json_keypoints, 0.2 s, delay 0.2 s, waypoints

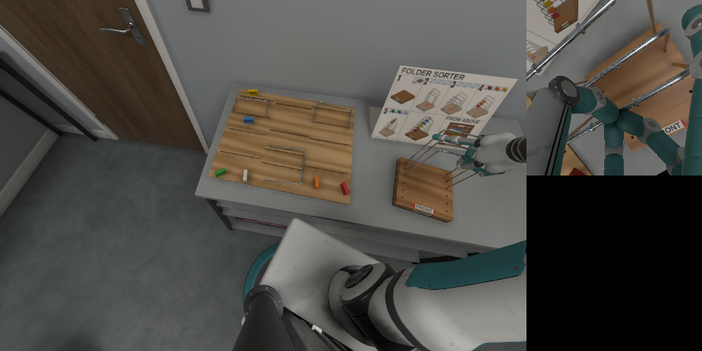R 576 -158 205, 40 10 -91, -90 -12 -41, 2, tips 0 -8 132, 89 -29 145, 6 7 133, -6 8 134, -99 -32 141. Base. Camera -5 216 765, 37 21 -90, 49 -87 0
{"arm": {"points": [527.7, -170.0, 314.7, 585.5, -156.5, 209.8, 565.8, -159.2, 200.9], "thumb": [0.0, -7.8, 132.1], "index": [89.0, -29.2, 144.8], "middle": [6.2, 7.1, 133.2], "ring": [-5.8, 7.5, 133.5], "little": [-98.5, -32.1, 140.9]}, "base": [0.0, 0.0, 0.000]}

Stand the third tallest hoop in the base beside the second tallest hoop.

{"arm": {"points": [527.2, -170.7, 313.6, 583.8, -157.2, 208.2, 565.7, -159.8, 200.1], "thumb": [0.0, 1.9, 124.0], "index": [89.7, -29.3, 145.2], "middle": [-1.4, -0.9, 125.2], "ring": [3.2, -2.5, 122.5], "little": [-100.2, -32.2, 139.3]}, "base": [-0.6, -0.6, 0.000]}
